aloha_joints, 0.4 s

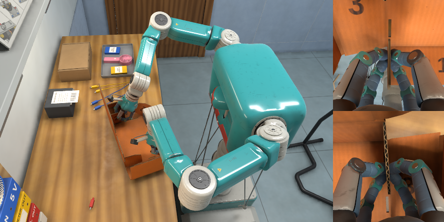R joints 102 37 -97 94 -105 58 28, 555 -61 32, 45 10 -89, -45 -83 -32, 3, tips 0 -8 118, 7 0 118, 0 8 118, -9 0 119. L joints 88 50 -74 110 -81 87 48, 406 138 55, -6 -2 -100, 87 -49 -5, 5, tips 0 10 123, 9 0 124, 0 -9 124, -9 0 124. Torso joints 375. Base. Camera 474 725 958, -11 -65 -75, -99 12 3
[1.543, 0.879, -1.288, 1.924, -1.419, 1.519, 0.841, 0.04, 0.000, 0.010, 0.123, 0.009, 0.000, 0.124, 0.000, -0.009, 0.124, -0.009, 0.000, 0.124, 1.778, 0.649, -1.690, 1.645, -1.834, 1.017, 0.488, 0.03, 0.000, -0.008, 0.118, 0.007, 0.000, 0.118, 0.000, 0.008, 0.118, -0.009, 0.000, 0.119, 0.375, 0.000, 0.000, 0.000]

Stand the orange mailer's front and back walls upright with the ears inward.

[1.527, 0.875, -1.296, 1.892, -1.434, 1.510, 0.808, 0.00, 0.000, -0.015, 0.105, -0.026, 0.000, 0.092, 0.000, 0.025, 0.093, 0.025, 0.000, 0.093, 1.781, 0.619, -1.667, 1.546, -1.693, 1.059, 0.349, 0.00, 0.000, 0.004, 0.109, -0.014, 0.000, 0.100, 0.000, -0.014, 0.100, 0.015, 0.000, 0.100, 0.375, 0.000, 0.000, 0.000]
